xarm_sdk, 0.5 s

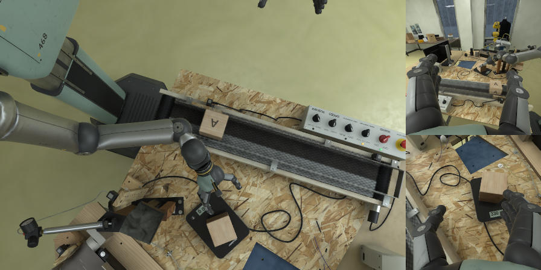R 632 -272 188, 58 -47 -67, -62 -78 0, 109, tips 0 -64 145, 23 62 147, 0 63 147, -23 63 147. L 630 277 489, 20 -98 -7, -97 -19 -13, 126, tips 0 76 145, 23 -74 147, 0 -74 147, -23 -74 147. Camera 545 -212 1149, -5 13 -99, 95 30 -1
right.set_servo_cartesian([631.5, -272.0, 187.7, 179.7, -47.8, -38.4])
right.set_gripper_position(735)
right.move_thumb(0.0, -64.0, 145.0)
right.move_index(23.0, 62.2, 146.9)
right.move_middle(0.0, 62.7, 146.9)
right.move_ring(-23.0, 62.7, 146.9)
left.set_servo_cartesian([629.8, 277.2, 488.6, -118.4, -81.7, -140.4])
left.set_gripper_position(850)
left.move_thumb(0.0, 75.8, 144.9)
left.move_index(23.0, -74.1, 146.5)
left.move_middle(0.0, -74.1, 146.5)
left.move_ring(-23.0, -74.1, 146.5)

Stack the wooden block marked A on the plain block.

right.set_servo_cartesian([588.7, -164.5, 205.9, 180.1, -48.9, -19.9])
right.set_gripper_position(736)
right.move_thumb(0.0, -64.2, 145.0)
right.move_index(23.0, 63.0, 146.8)
right.move_middle(0.0, 62.8, 146.8)
right.move_ring(-23.0, 63.3, 146.7)
left.set_servo_cartesian([629.8, 277.1, 488.7, -118.5, -81.6, -140.3])
